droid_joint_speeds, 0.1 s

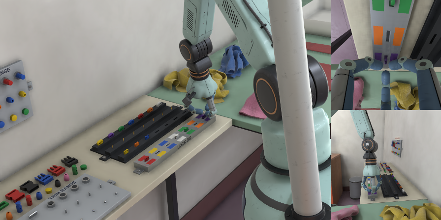R joints 47 41 108 -11 17 7, 294 -411 30, -1 -22 -98, 73 -66 14, 14, tips 0 -15 133, 13 7 133, -13 8 132. Torso joints 277. Base. Camera -176 1067 855, 34 -82 -46, -94 -34 -7

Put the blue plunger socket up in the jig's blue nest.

[-0.15, -0.09, 0.06, -0.10, 0.05, 0.23, 0.90, 0.000, 0.000, 0.000, 0.000, 0.000, 0.000, 0.000, 0.000, 0.000, 0.000, 0.000, 0.000, 0.00]
